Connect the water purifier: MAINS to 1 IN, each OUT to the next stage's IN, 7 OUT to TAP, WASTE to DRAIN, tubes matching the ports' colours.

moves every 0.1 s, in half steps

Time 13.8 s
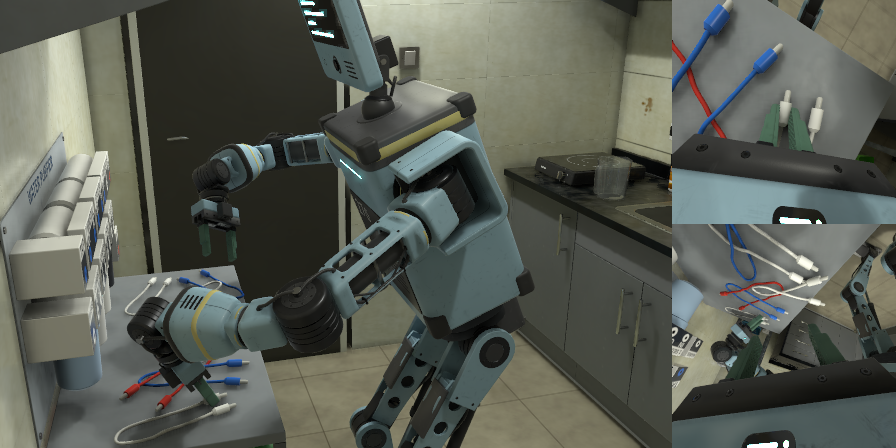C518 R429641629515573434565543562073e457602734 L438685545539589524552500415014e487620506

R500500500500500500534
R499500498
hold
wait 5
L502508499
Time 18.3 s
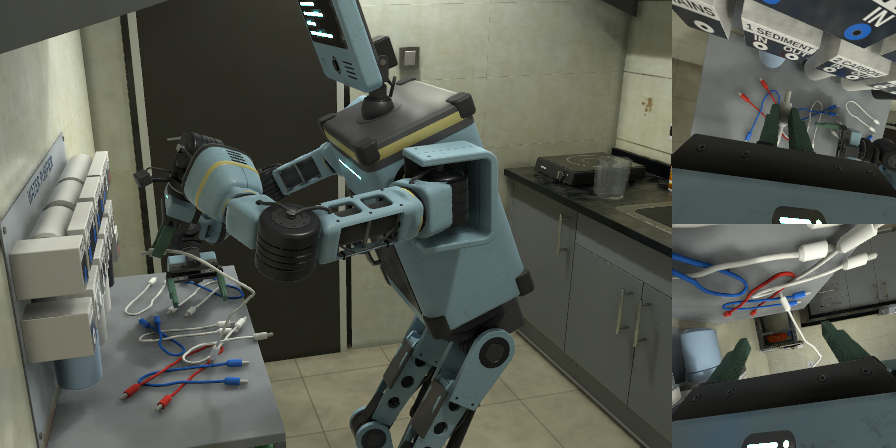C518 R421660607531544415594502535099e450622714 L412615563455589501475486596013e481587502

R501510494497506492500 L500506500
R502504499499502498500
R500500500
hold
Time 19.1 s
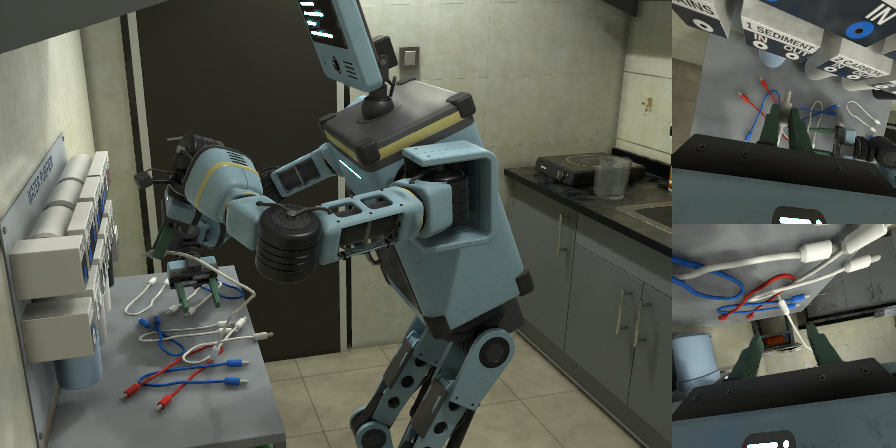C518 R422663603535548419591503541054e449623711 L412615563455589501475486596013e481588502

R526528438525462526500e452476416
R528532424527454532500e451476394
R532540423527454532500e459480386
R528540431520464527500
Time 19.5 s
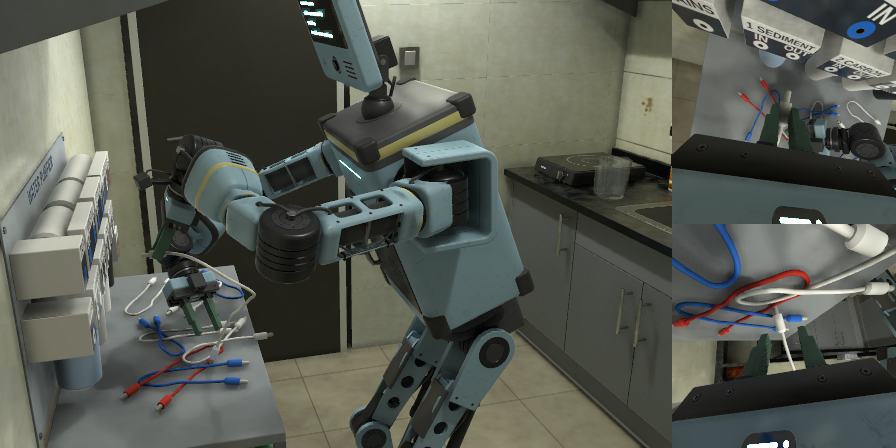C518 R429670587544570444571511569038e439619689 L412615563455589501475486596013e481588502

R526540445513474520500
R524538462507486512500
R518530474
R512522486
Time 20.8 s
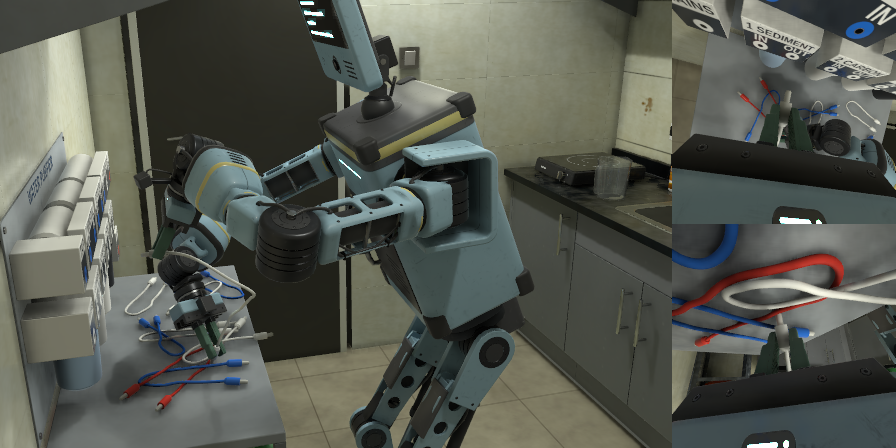C518 R434679579543576451564513576014e439621676 L412615563455589501475486596013e481587502

hold
hold
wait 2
R500498500
R500492500
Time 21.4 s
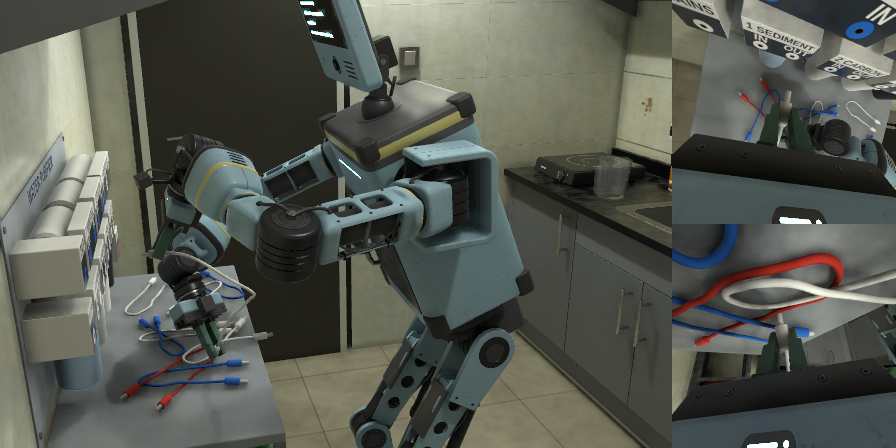C518 R434678579543576451564513576012e439621676 L412615563455589501475486596013e481588502

R500484500501500502500 L499502496
R500472497503496508500 L500508483504500502500
R501458492505490514500 L498518467507500502500
R501446482512482526500e478440474 L496530441512500503500
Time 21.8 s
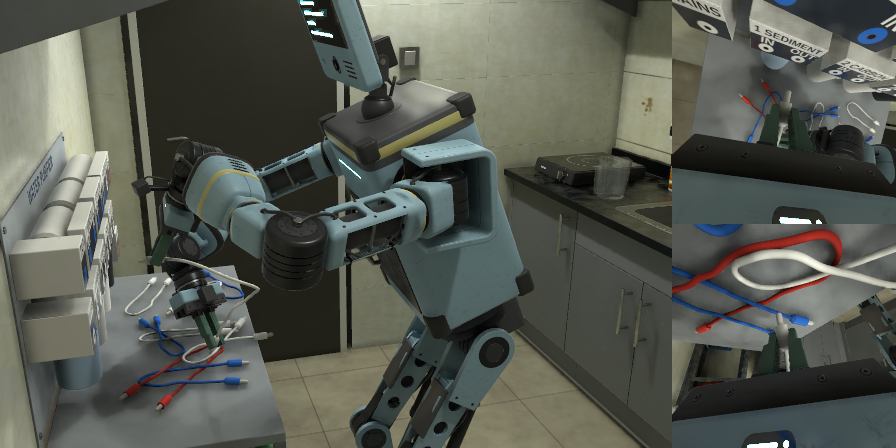C518 R434671578539580455559515579012e437617675 L411618558454588504476483595013e483589499

R496438475517476540500 L494542419518500504500
R489438466517470552500 L494550402519500506500
R482442459516464561500 L492554393519500506500e577532442
R470446453511462564500 L487550400514500505500
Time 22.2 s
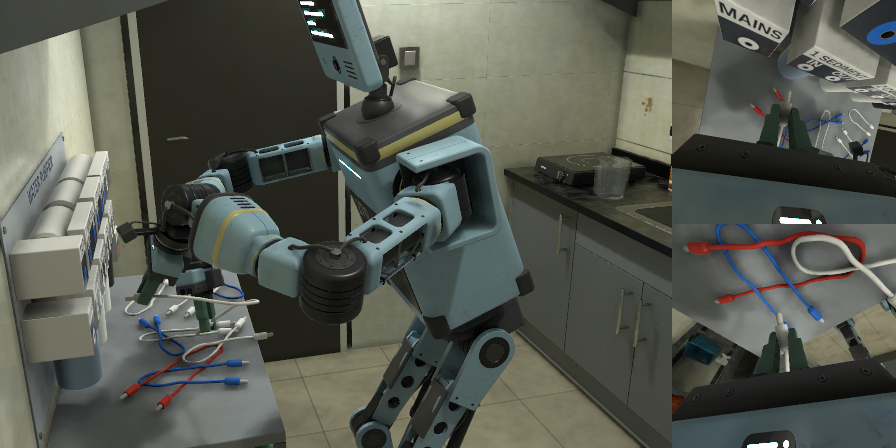C518 R431658570511595472531524592012e433600664 L410629536451585516476469592013e498597487

R457448450504464565500 L484546412508500504500
R451446444496464565500e505438454 L480538433
R448446441491466562500e507446462 L478526454
R444444439488470554500 L480516473500498500500
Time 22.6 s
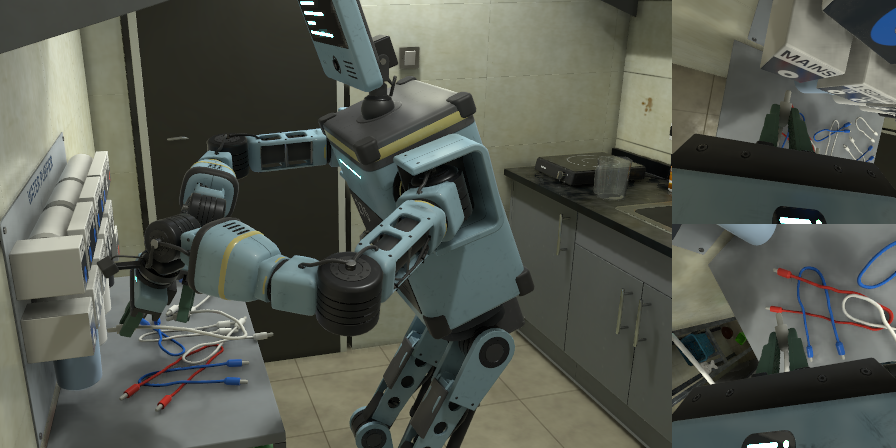C518 R420646557474591467492532594012e434587653 L405636523449584519477466591013e504601483

R438448441490476543500 L484510489
R429456448492484529500
R423468458494492515500
R427484470496496505500e511502472 L500500500
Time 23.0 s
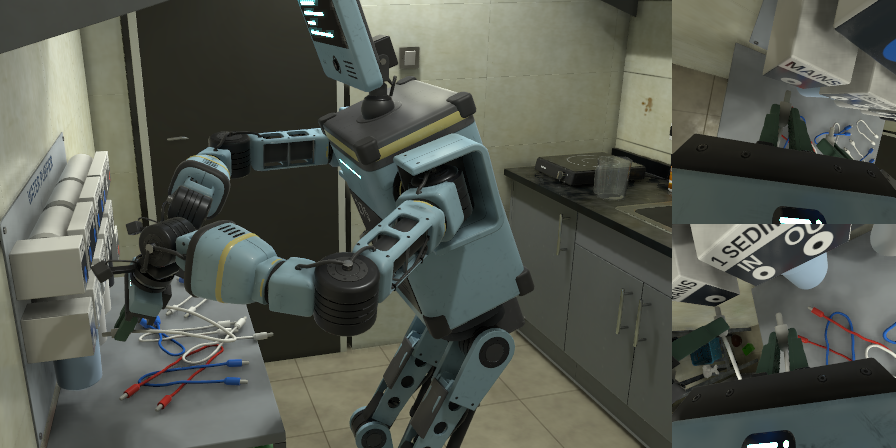C518 R405638547462583459476534591012e436584646 L404637522449584518476466591013e503601484

R440494480e511502472
R460500490
R479504496
hold
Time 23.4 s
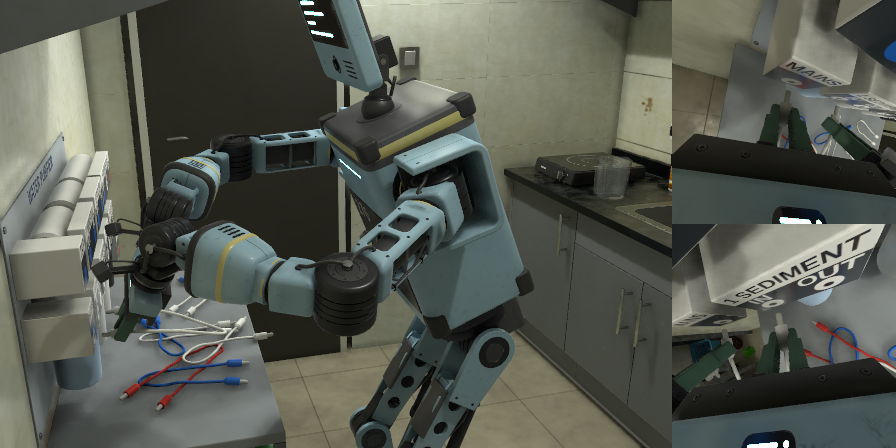C518 R398638545462583459476534591012e438585642 L404637522449584518476466591013e503601484

R497500500
R500500500
hold
R500500500 L498500501
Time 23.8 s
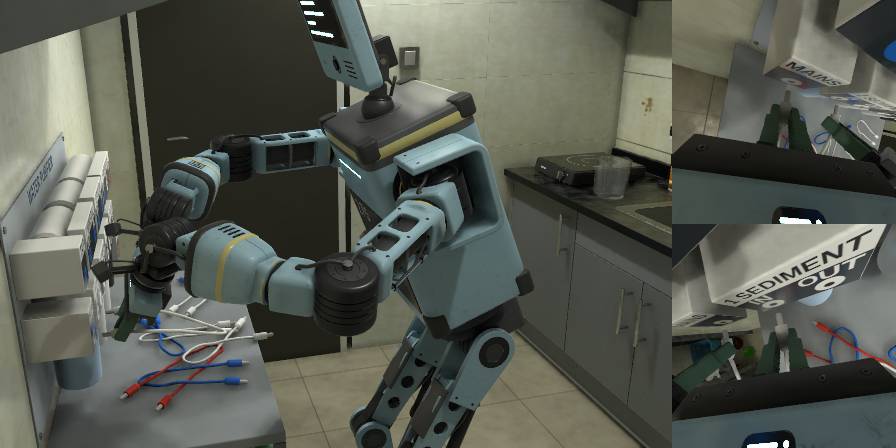C518 R398638545462583459476534591012e438585642 L404637522449584518476466591013e503601484

R493498498 L493500500
R490496493498502501500 L486500498
R483498490 L481500494
R477498492500500503500 L478500494
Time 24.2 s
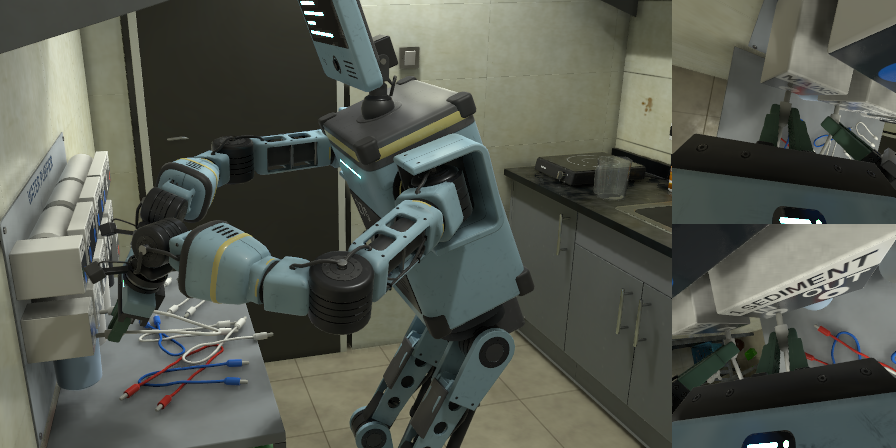C518 R395637543461582459477534591012e439586640 L401637522450584518476466591013e501601486

R476500491 L475500494
R472500493500502503500 L474500495500500503500
R466500491498502504500 L466500491
R460500490 L460500490498498507500
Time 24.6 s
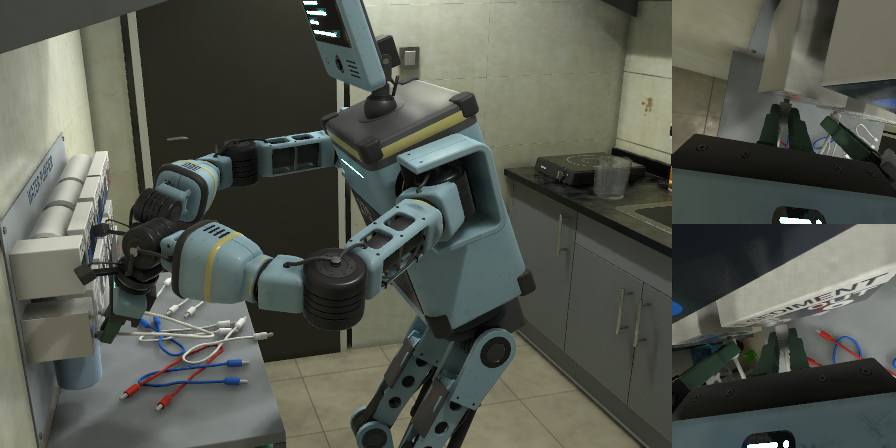C518 R392637542460582460477534591014e441587636 L398637521451585519476466591014e498601488

R458500491498500507500 L460498490
R454502489 L456498488
R454502489 L456498488500498510500
hold
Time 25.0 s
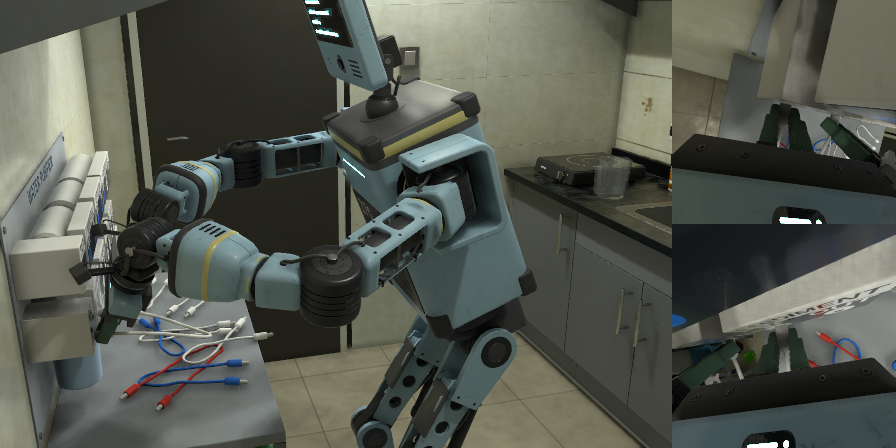C518 R391637542460583460477533591014e442588634 L397637521451585518476467591014e496601490

hold
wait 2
R467500492 L470498493
R472500493496500505500 L475498494
R483500498497500502500 L485498496500498507500
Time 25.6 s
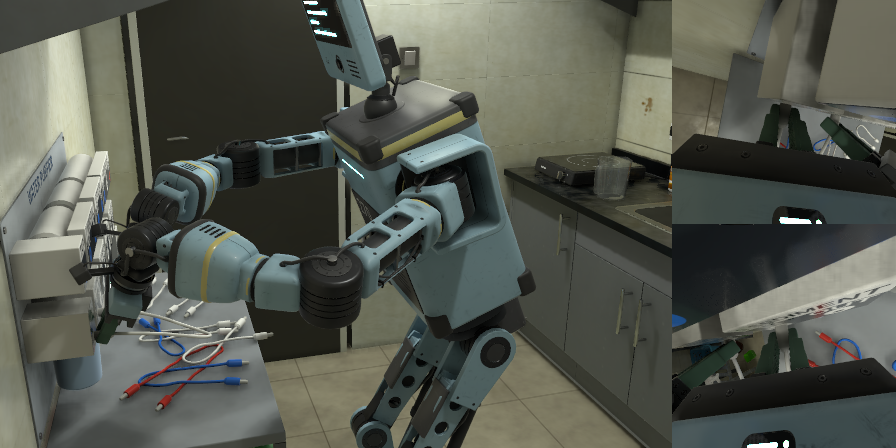C518 R391637542460583460477533591014e442587635 L397637521451585518476466591014e496601489

R493500500 L493498498501500504500
R498500501498500501500 L500498500
R505500504499500498500 L503498500
hold
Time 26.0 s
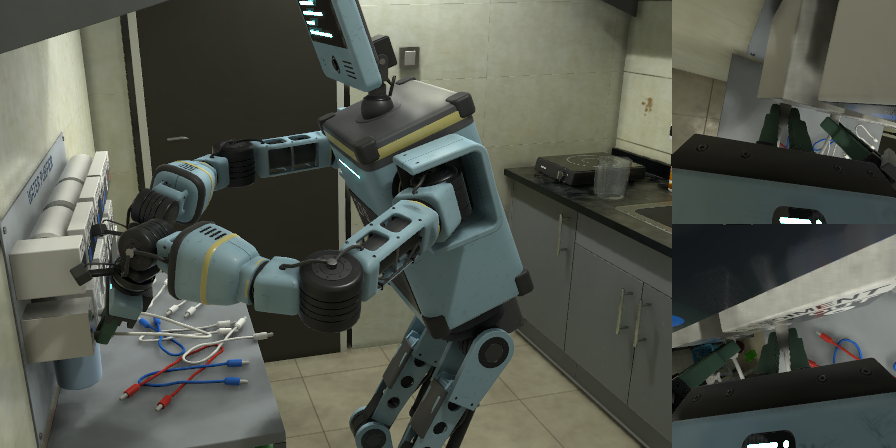C518 R391637542461582459476534591014e440587637 L397637521450584519477466591014e497601488

hold
hold
L504498502500500500500
R501498502500500500500
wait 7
R501498502500500500512 L506498501500500500511
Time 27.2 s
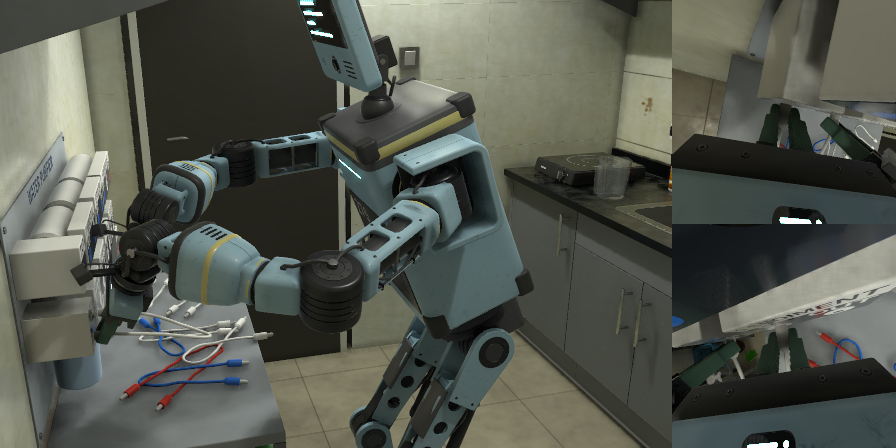C518 R391637542461582458476535591014e440587637 L397637521450584519477466591014e498602488

hold
hold
R502500499
hold
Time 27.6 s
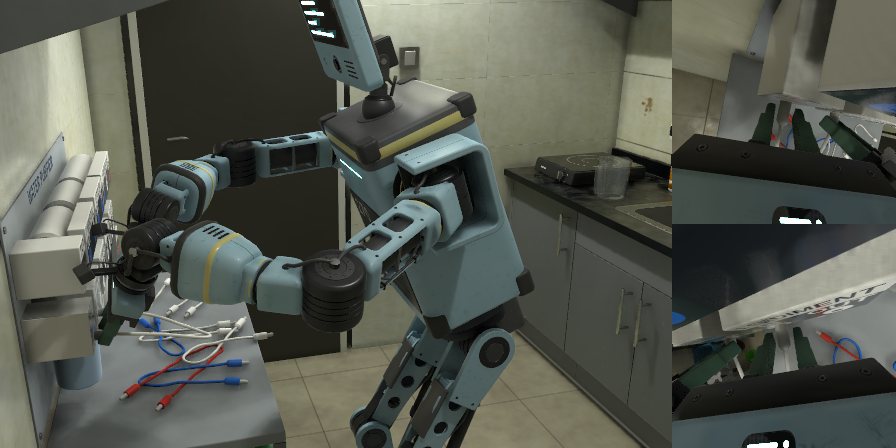C518 R391637542461582458476535591026e440587637 L397637521450584519477466591025e498602488

hold
L500498500
R504498502 L503496500
R509496506 L506492501
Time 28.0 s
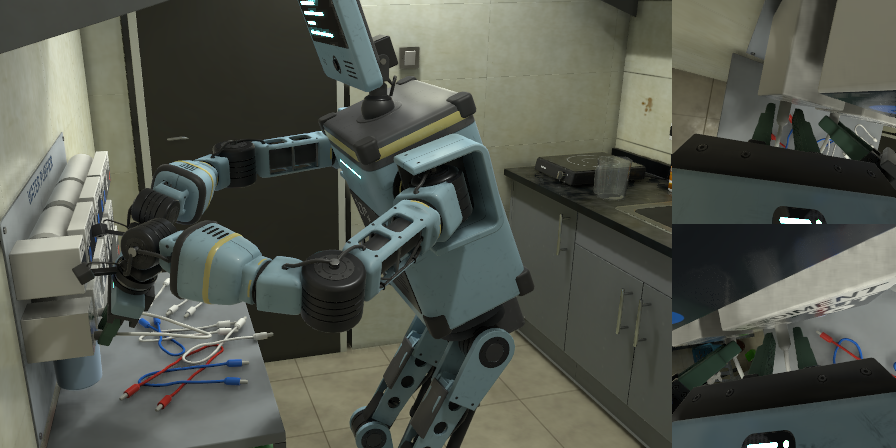C518 R392637542461582458476535591026e440587637 L397637521450584519477466591025e498601488

R514486512502500499500 L516482498
R520476517502502496500 L528472501499504498500
R527472530503508490500 L546464515497516500500
R534480542506516481500 L564462532496530501500
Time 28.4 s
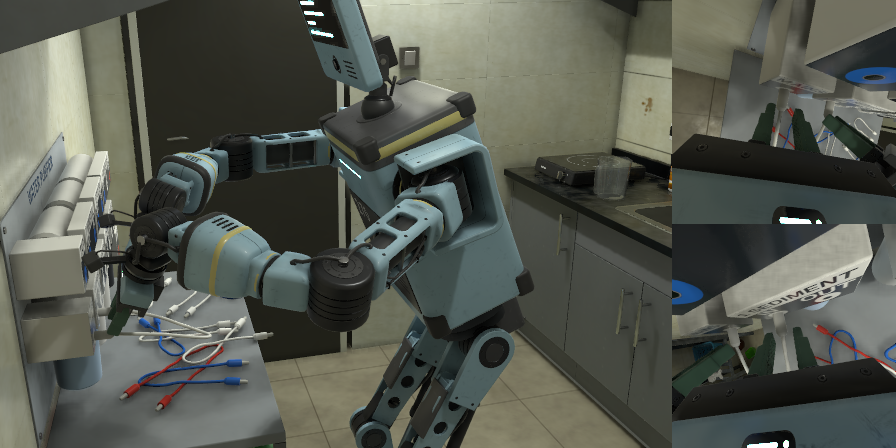C518 R396633546462584460480534592026e438584642 L404631522451585521481467592025e502600485

R536492555509526468500 L579468556494548499500
R538506561509534456500 L589478576494562499500
R538520567508540447500e490506527 L594486589493570500500e519492488
R538526567504544439500e489516536 L595490594491576502500
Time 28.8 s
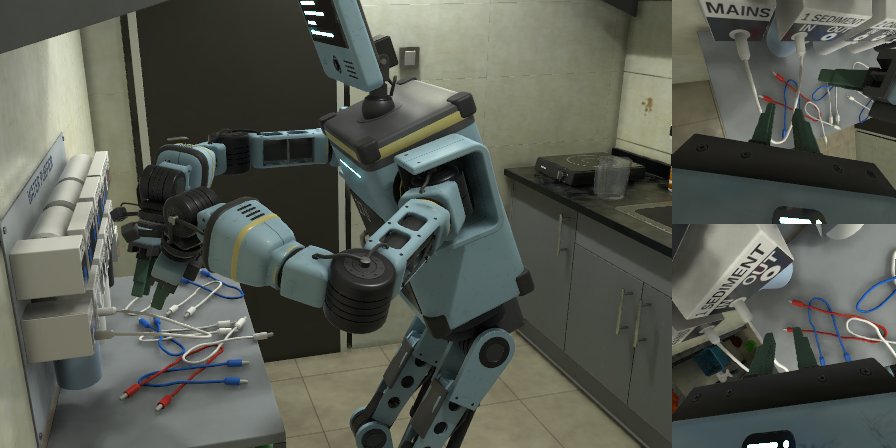C518 R404634559481594472512530595026e435583649 L422626537462586535521471593025e508598481

R538526567499546438500 L599490596491578502500
R539526566492546439500 L601490594492578503500
R537524562486546441500 L601488594494580505500
R534522559480546443500 L599490596494580505500
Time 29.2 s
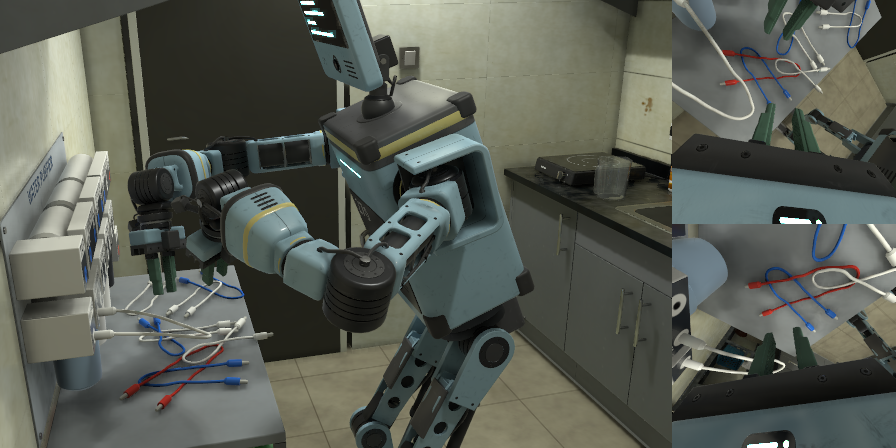C518 R412639573515593467554520581026e432592663 L444623557483587546570478568025e507598481

R535520556472546446500 L591498592495578506500e462502523
R532518556466546448500 L579508588496576508500e453506530
R528516554462546453500e529570628 L555528584496576508500e442520543
R526516555459544458500e544570629 L530552577498578507500e436534558
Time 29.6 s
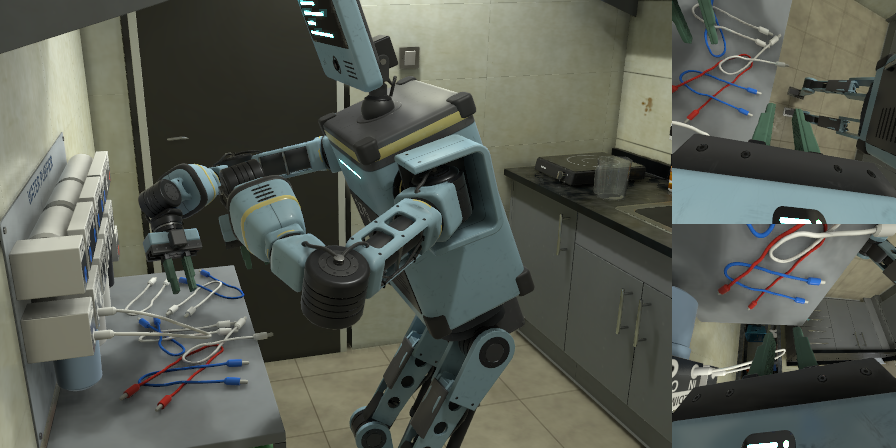C518 R419643585531572439584509553026e435607689 L460625575505589546597485519025e497600488

R526514561459540466500e559566626 L502576573500578507500e437544570
R528520567462534473500e569560616 L483594568502576509500
R530524577471524482500e573542608 L475600564502574509500
R536532591482516489500e573524600 L472602563503576508500
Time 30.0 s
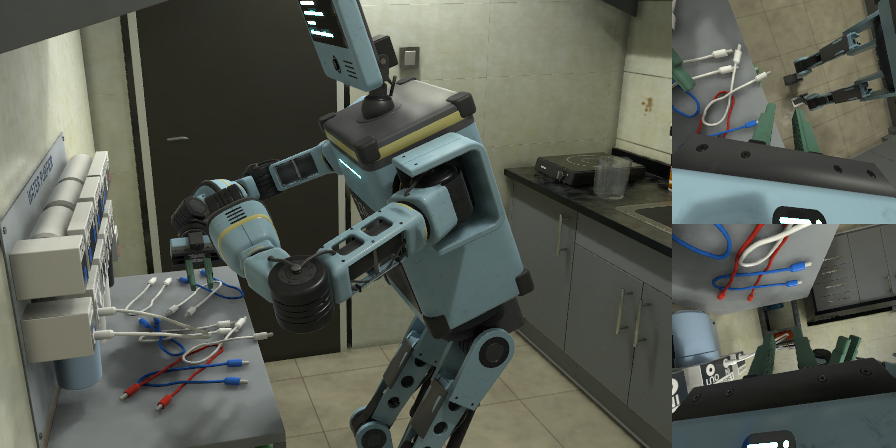C518 R425647600525546415596501529026e449619715 L458644590524589538592491463025e484610505

R540536600491508494500 L471602564506576508500
R541540602 L472600563506574508500
R537534592 L474588555506566508500
R532530576 L478576544505556506500
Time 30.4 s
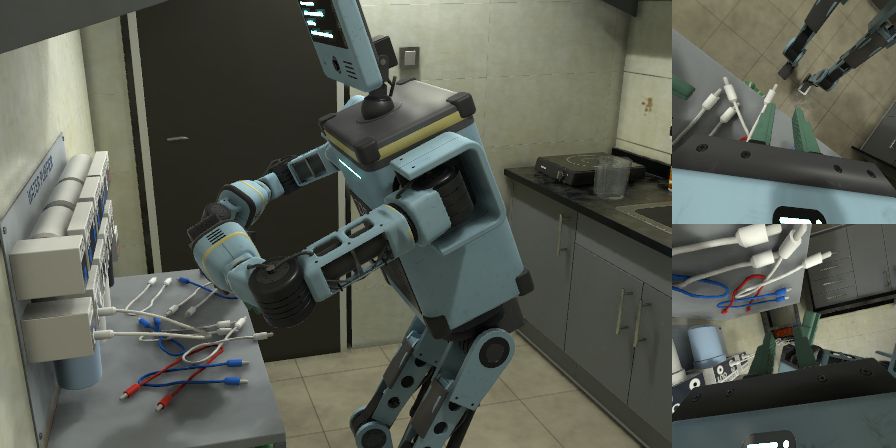C518 R433655621522542412597500525026e464619733 L453665604538589525560497420025e475618526

R522522553 L483554530504540505500
R514512532 L490534520502524503500
R506506515 L493514508502510503500
L498504501
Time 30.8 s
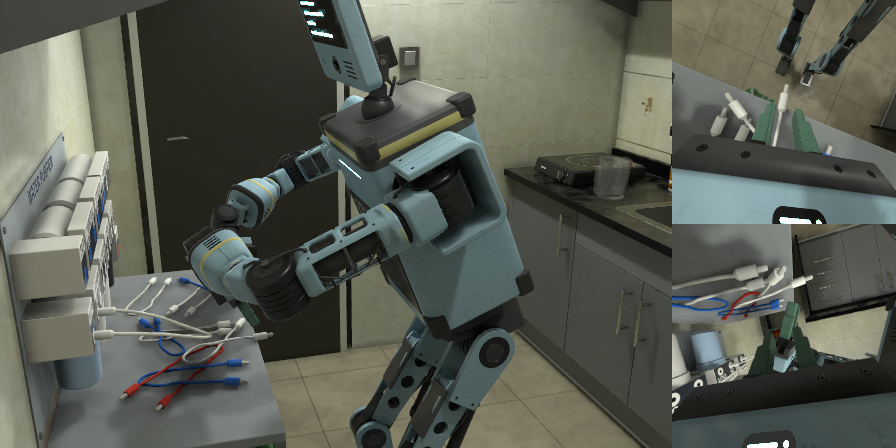C518 R437658630523542412597500525026e469617738 L450674609541590518541500409025e473620536

hold
hold
L508514504498500501500
L515530506498502504500
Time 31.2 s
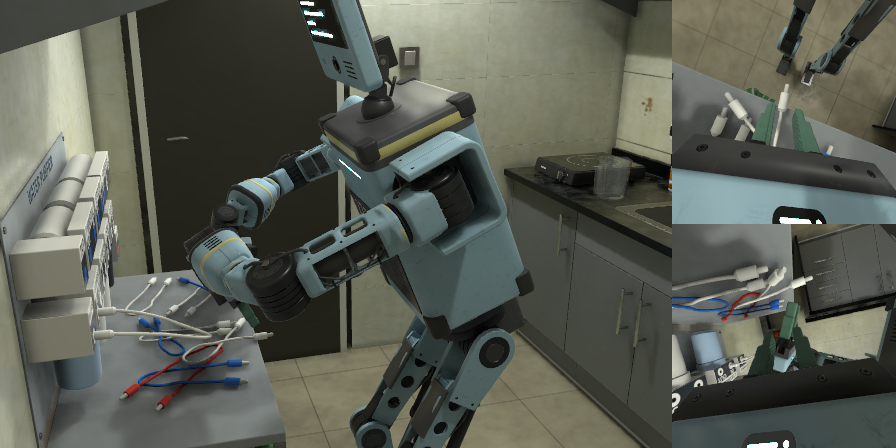C518 R437658630523542412597500525026e469617738 L451675609540590518542500409025e473621536

L517544510496502505500e506514505
L516550508496502505500e508514507
L511540504
L504524502
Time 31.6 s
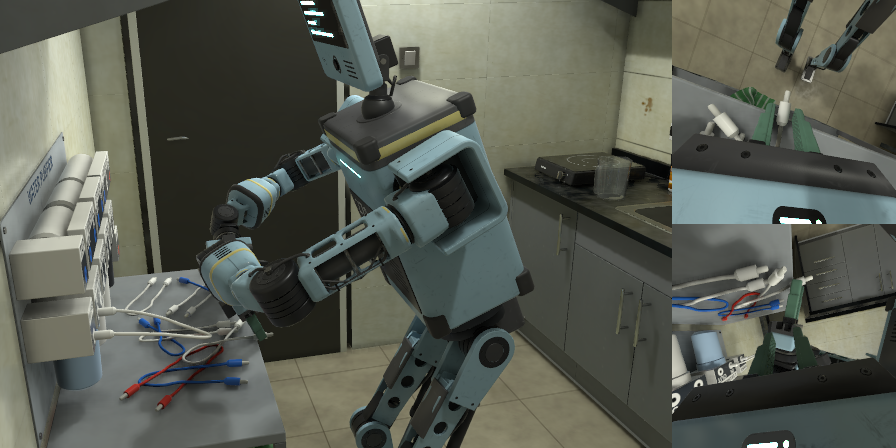C518 R437658630523542412597500525026e469616738 L454684610537591516540499408025e475624537

hold
L500504500
hold
hold
R500500500500500500540 L500504500500500500475
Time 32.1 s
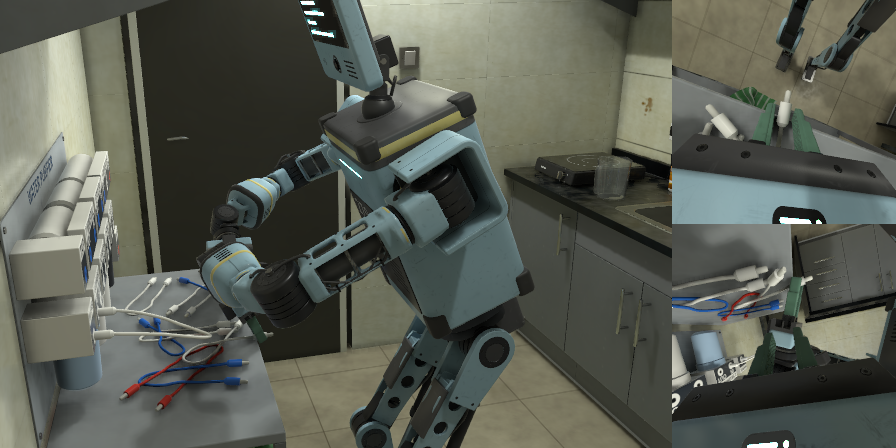C518 R437658630523542412597500525026e469617738 L454685610537591516540500408025e475624537

R500500500500500500540
R500500500500500500540
R499500498500500500540
R499500498500500500538
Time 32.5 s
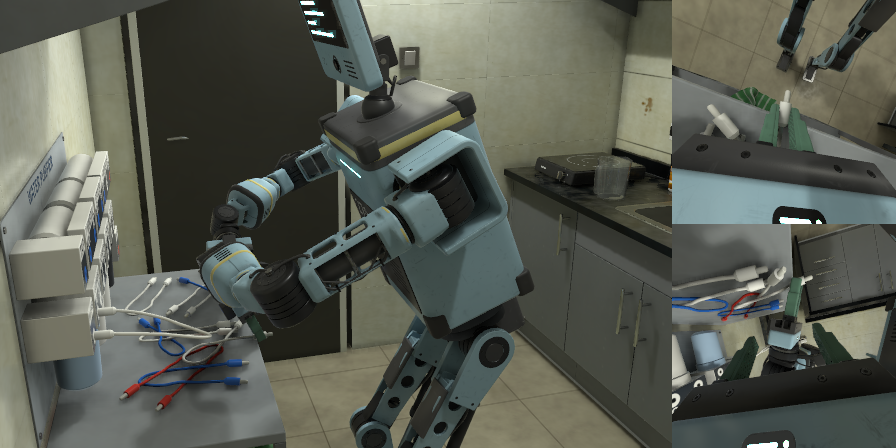C518 R437658630523542412597500525083e469617738 L454685611537591517540500408014e475624537

hold
hold
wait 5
L500498497
L499492498499496498500
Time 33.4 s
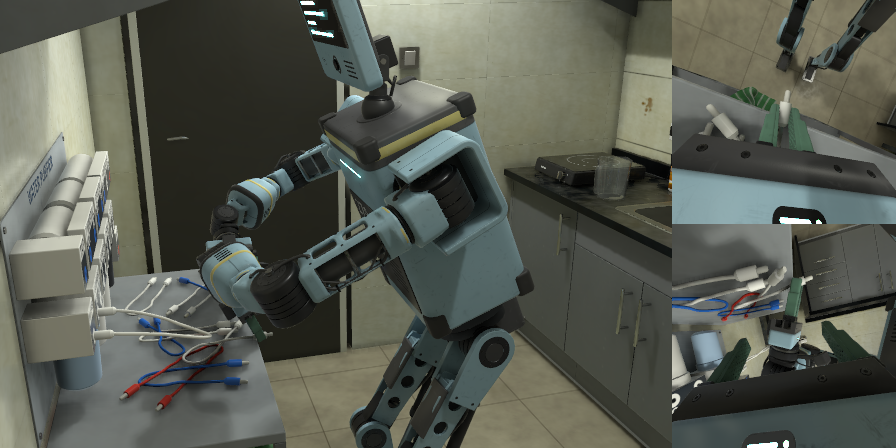C518 R437659630523542412597500525100e469617738 L454684611537591516540500409014e475624537

L496482501500492497500
L491474504502486496500
L486466508504476495500
L482458509505468494500
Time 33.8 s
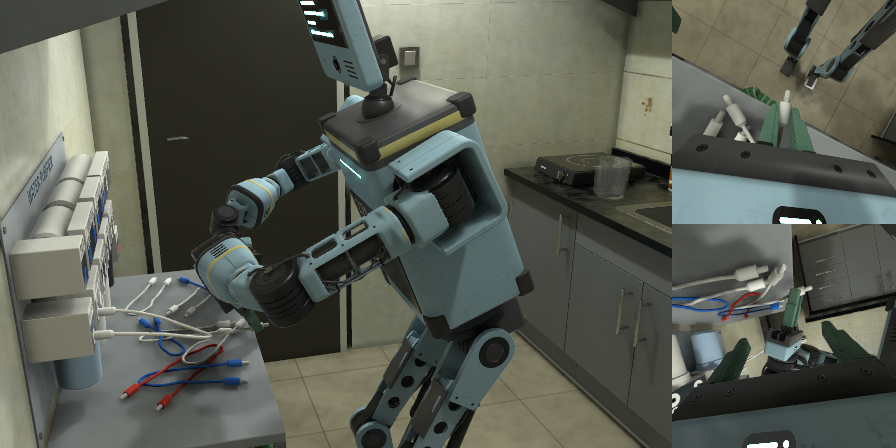C518 R437658630523542412597500525100e469617738 L452678612537590523553500415014e475623536

L475450506507460492500
L469442508506454491500
L463430510506446491500
L458422511506440491500e497476472
